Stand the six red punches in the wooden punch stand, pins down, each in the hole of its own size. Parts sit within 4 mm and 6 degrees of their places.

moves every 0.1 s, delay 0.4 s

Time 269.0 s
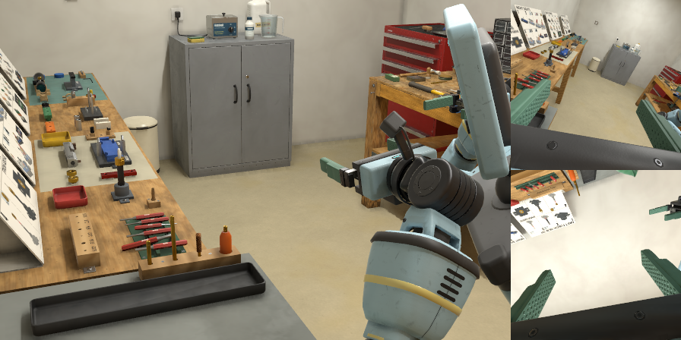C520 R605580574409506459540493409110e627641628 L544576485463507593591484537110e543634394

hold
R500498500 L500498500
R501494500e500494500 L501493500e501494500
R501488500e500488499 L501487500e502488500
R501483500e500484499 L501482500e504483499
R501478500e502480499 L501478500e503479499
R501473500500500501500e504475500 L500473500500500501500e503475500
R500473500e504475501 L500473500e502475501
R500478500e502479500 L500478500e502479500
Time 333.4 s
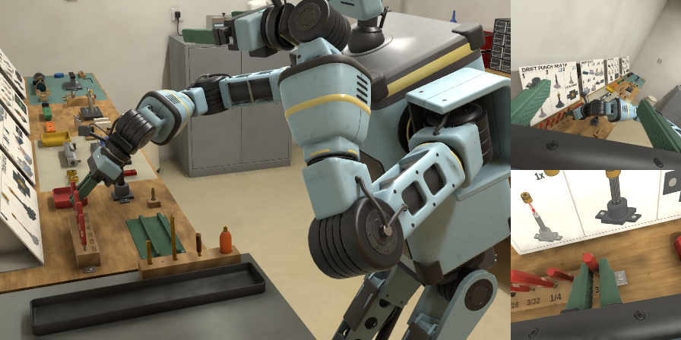C520 R400635579434571475466501594010e475592659 L485530514423507563562484577110e538589437

hold
R500500500
hold
hold
hold
R500500500500500500511
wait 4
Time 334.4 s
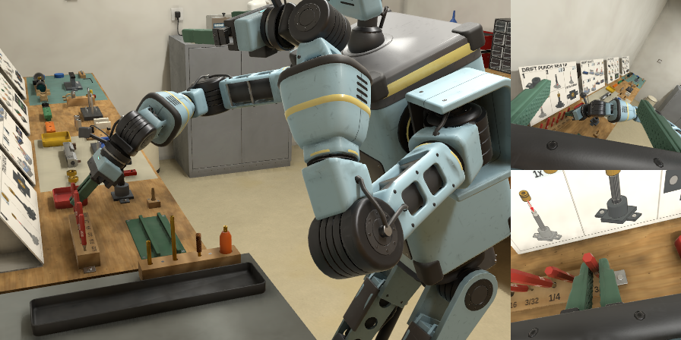C520 R400636579434571475466501594010e475593659 L485530514423507563562484577110e538590437

hold
hold
R512495504
R524488509
R534483515
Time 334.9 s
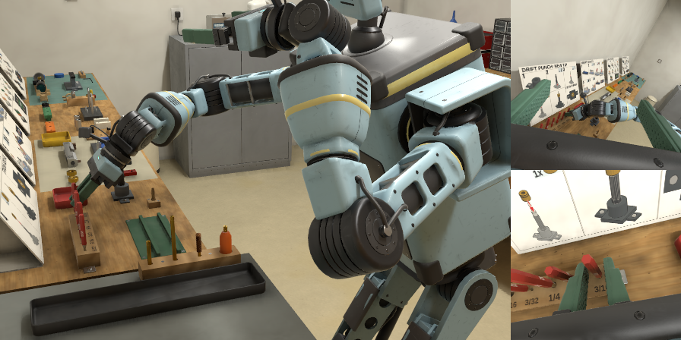C520 R400636579434571475466501594021e475593659 L485530514423507563562484577110e538589437

R539480516500500500540
R541480516500500500540
R540481516500501500540e516486524
R536483515500501499540
R529486512500500499540
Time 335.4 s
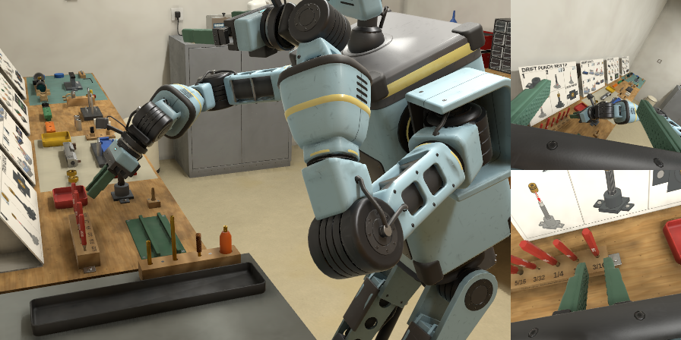C520 R411630583434571475466501594021e479591665 L485530514423507564562484577110e538590437

R517492506500500500540
R506498502501500500529
R500500500
hold
hold
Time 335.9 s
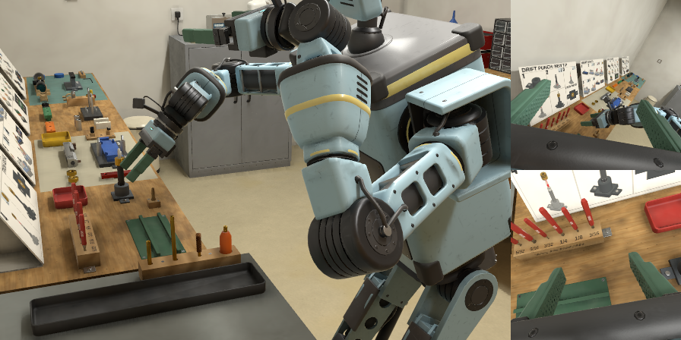C520 R430621591434571475466501594088e487585677 L485530514423507563562484577110e538590437

hold
hold
hold
hold
hold
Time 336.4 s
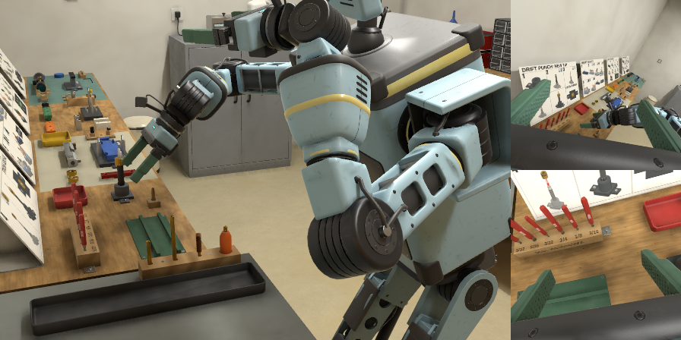C520 R430621591434571476466500594110e488585678 L485530514423507563562484577110e538590437

hold
hold
hold
hold
hold
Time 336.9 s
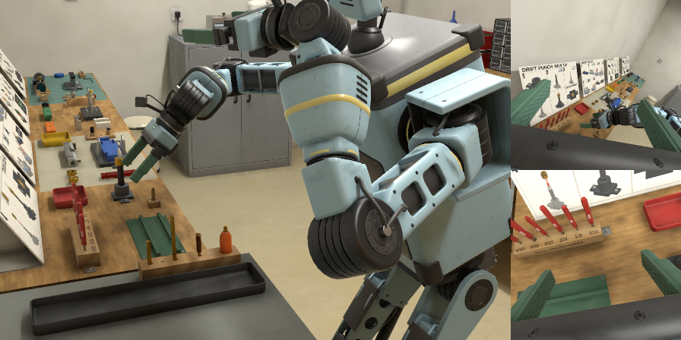C520 R430621591434571476466500594110e488585678 L485530514423507563562484577110e538590437

done
